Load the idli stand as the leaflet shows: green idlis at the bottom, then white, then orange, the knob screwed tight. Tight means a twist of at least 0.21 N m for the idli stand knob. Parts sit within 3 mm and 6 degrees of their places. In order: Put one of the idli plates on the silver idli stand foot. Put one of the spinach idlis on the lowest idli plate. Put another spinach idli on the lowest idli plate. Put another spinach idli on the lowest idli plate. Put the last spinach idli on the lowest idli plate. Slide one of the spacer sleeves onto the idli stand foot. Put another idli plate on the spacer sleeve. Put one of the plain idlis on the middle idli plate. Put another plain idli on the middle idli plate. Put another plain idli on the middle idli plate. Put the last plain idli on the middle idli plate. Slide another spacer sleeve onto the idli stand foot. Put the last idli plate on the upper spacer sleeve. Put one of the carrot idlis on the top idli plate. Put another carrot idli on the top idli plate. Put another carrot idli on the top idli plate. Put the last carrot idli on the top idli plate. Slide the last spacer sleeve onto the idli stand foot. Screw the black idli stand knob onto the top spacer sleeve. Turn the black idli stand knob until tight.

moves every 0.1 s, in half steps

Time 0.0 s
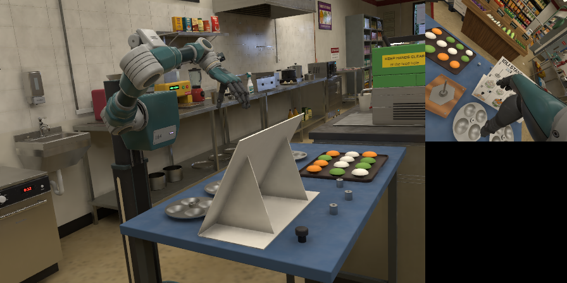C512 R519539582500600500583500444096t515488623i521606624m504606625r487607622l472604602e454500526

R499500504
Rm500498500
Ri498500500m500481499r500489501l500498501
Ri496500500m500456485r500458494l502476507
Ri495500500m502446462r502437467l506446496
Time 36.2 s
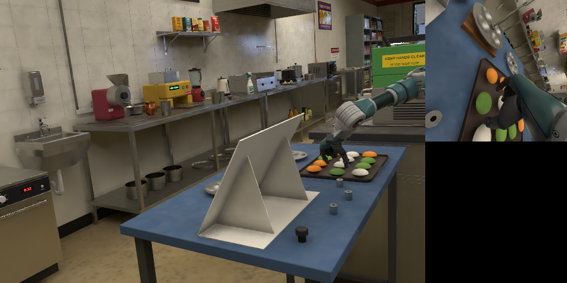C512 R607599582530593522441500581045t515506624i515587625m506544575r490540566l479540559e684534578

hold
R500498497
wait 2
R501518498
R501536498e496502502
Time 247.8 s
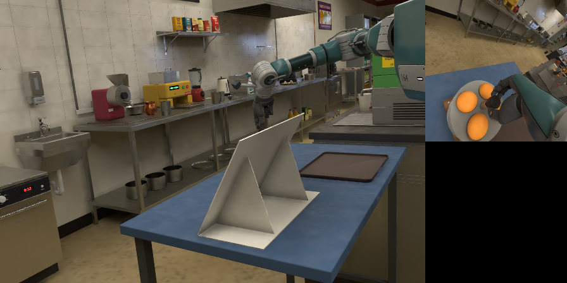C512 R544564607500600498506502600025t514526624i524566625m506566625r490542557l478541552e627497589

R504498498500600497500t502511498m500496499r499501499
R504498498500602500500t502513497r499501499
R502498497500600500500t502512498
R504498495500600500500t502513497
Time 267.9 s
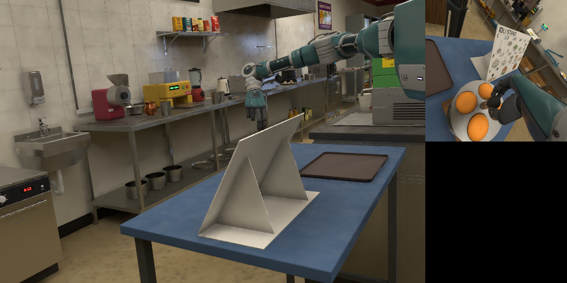C512 R544564607499600501495501400023t513528624i524565625m506566625r489543556l478542551e608498587

R500498497502578501500t509529489
R500498497500578503500
R500496497499570502500
R497496498499558502500
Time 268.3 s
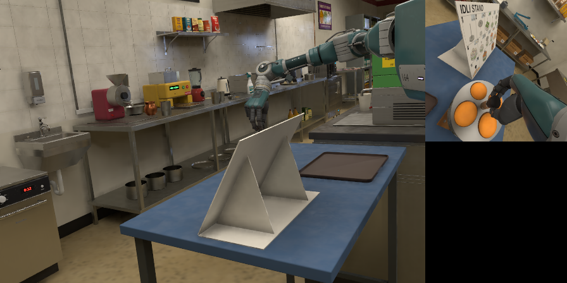C512 R544564607500600502439501421023t511528624i525565625m507566625r489543556l478542551e624497589

R497496498502536501500t512529489i497486495
R500498497502516501500
hold
Rt515529488
Rt512524492i497489496m499490496
R497496498t505509498i499496499m500496499
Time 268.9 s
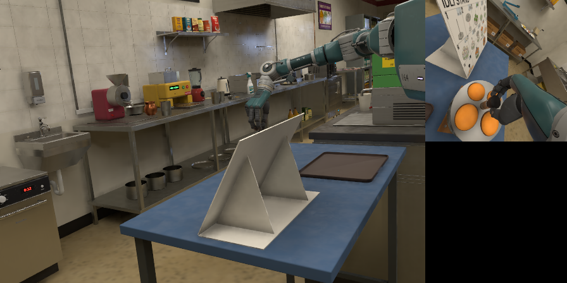C512 R544564607499600502431501428022t510528624i525564625m507566625r489543556l478542551e629497589

Rt500499500i500501500m500501500
R498494499t500499500
R501490498t500499500i500502500m500503500
R504476498t500499500i500502500m500503500
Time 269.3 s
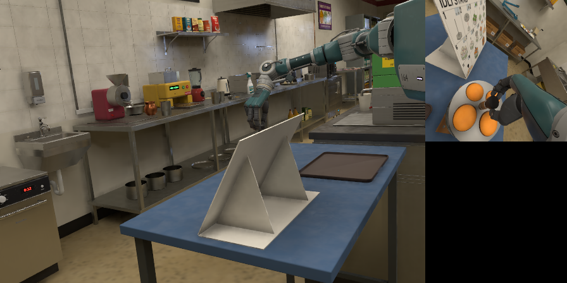C512 R544563607499600502430501428027t510525624i525566625m507567625r489543556l478542551e629497589

R506456495t500495500i500505500m500505500r500499501l500500501
R518440476t503491500i499510500m500510500r500498504l500499504
R533434454t504492500m500507500r500499503l500499503
R547444433t504496500r500499506l501498505
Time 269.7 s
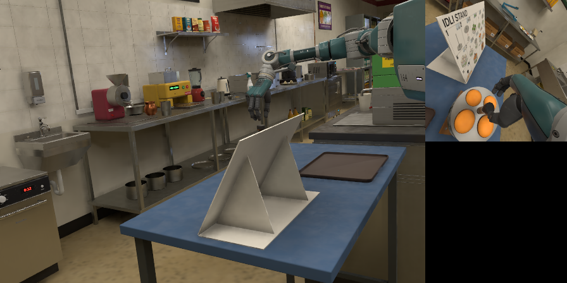C512 R547552602499600502430501428044t513517624i524575625m507577625r490541559l478541554e637497589

R556462417l501500503
R551476423r500500504l500501503
R539484442r500500502l500500502
R520492467r500500502
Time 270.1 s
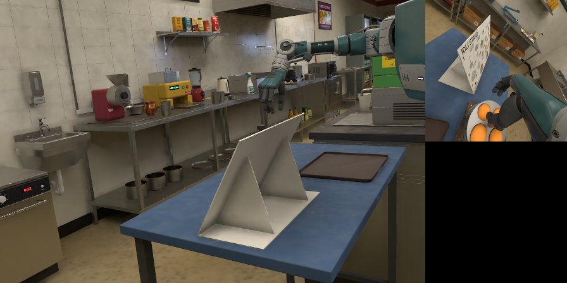C512 R557546587499600503430501428046t515516624i524577625m507577625r490541564l478540558e651496586

R507496488
Rl501500501
Rr500499501l501500501
hold
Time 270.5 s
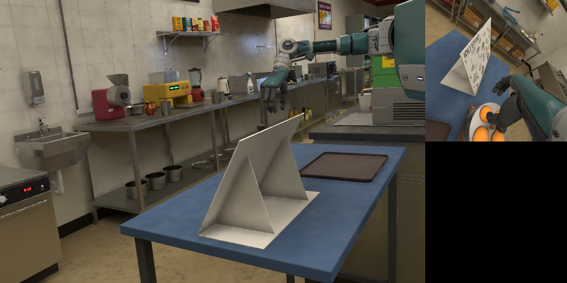C512 R558545586499600502430501428046t515516624i524577625m507577625r490541565l478540559e652496586

Rl500499501
hold
hold
hold
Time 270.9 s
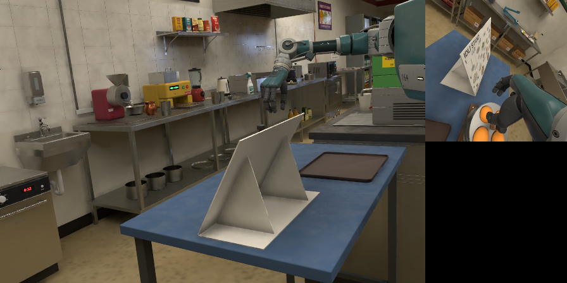C512 R558545586499600502430501428046t515516624i524577625m507577625r490540566l478539560e652496586

hold
hold
hold
hold
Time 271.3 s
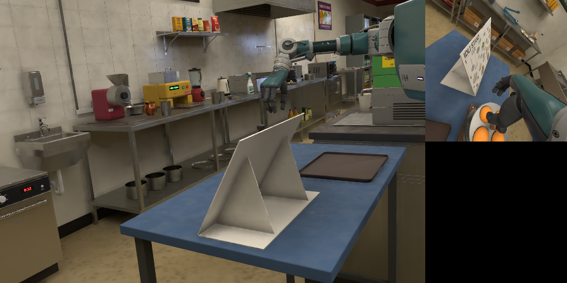C512 R558545586499600502430501428046t515516624i524577625m507577625r490540566l478539560e652496586

done
